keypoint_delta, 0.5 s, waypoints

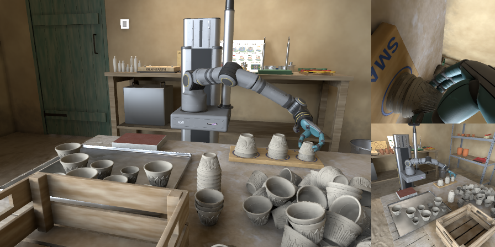R 454 318 893, -55 57 -61, 73 -2 -68, 38, tips 13 12 105, 18 65 106, 4 61 105. Base. Camera 379, 0 25 97, 100 0 0

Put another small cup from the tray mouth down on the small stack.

R499504501504500496498500502t499499500i499501500m500501501 B500500500
